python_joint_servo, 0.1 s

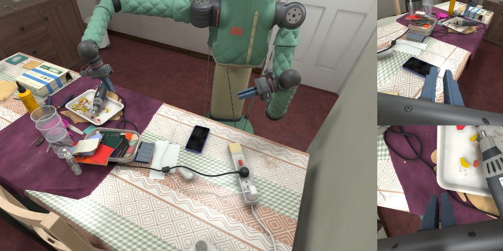R joints 80 102 -85 111 -72 74 17, 526 -678 135, 13 33 -94, -19 -92 -35, 6. L joints 23 2 -11 128 68 -98 148, 612 -32 214, 10 -91 -40, -99 -8 -7, 13. Torso joints 645. Camera 1434 -178 847, -69 -7 -72, -11 99 0
right.servo_j([1.394, 1.778, -1.488, 1.929, -1.253, 1.298, 0.303])
right.gripper.move(0.006)
left.servo_j([0.408, 0.027, -0.193, 2.231, 1.185, -1.715, 2.589])
left.gripper.move(0.013)
torso.move(0.645)

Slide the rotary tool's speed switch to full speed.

right.servo_j([1.370, 1.779, -1.484, 1.844, -1.241, 1.352, 0.146])
right.gripper.move(0.037)
